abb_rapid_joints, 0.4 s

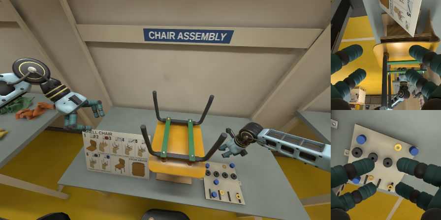R joints 77 67 -105 103 -103 62 -68, 441 -320 899, 6 2 -100, 31 -95 0, 23, tips 19 -20 109, 19 20 109, -19 20 109, -19 -20 109. L joints 82 85 -68 111 -60 94 21, 386 306 1167, -7 -45 -89, 99 -16 0, 54, tips 19 35 117, 19 -35 118, -19 -35 118, -19 35 118. Torso joints 801. Base. Camera 135 7 1505, 72 6 -70, 8 -100 0
T_ROB_R: MoveAbsJ [77.5,67.0,-105.4,103.2,-103.1,61.6,-68.2], vmax, fine, tool0;
T_ROB_R: g_MoveTo 23.3;
T_ROB_R: Set_thumb [18.6,-19.9,109.0];
T_ROB_R: Set_index [18.6,19.6,109.5];
T_ROB_R: Set_middle [-18.6,19.7,109.3];
T_ROB_R: Set_ring [-18.6,-20.1,109.3];
T_ROB_L: MoveAbsJ [81.7,85.3,-67.8,110.5,-59.8,94.3,20.5], vmax, fine, tool0;
T_ROB_L: g_MoveTo 53.6;
T_ROB_L: Set_thumb [18.6,34.8,117.5];
T_ROB_L: Set_index [18.6,-35.0,117.6];
T_ROB_L: Set_middle [-18.6,-34.9,117.5];
T_ROB_L: Set_ring [-18.6,35.2,117.9];
Set_torso [800.5];
Set_base [0.0,0.0,0.0];

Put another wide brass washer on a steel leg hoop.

T_ROB_R: MoveAbsJ [65.3,55.6,-109.9,79.5,-97.7,44.4,-100.3], vmax, fine, tool0;
T_ROB_R: Set_index [18.6,19.4,109.4];
T_ROB_R: Set_middle [-18.6,19.5,109.2];
T_ROB_R: Set_ring [-18.6,-19.4,109.1];
T_ROB_L: MoveAbsJ [81.7,85.2,-67.8,110.4,-59.7,94.5,20.6], vmax, fine, tool0;
T_ROB_L: Set_thumb [18.6,34.3,116.8];
T_ROB_L: Set_index [18.6,-35.4,117.7];
T_ROB_L: Set_middle [-18.6,-35.3,117.6];
T_ROB_L: Set_ring [-18.6,35.7,117.4];
Set_base [0.1,-0.1,0.0];
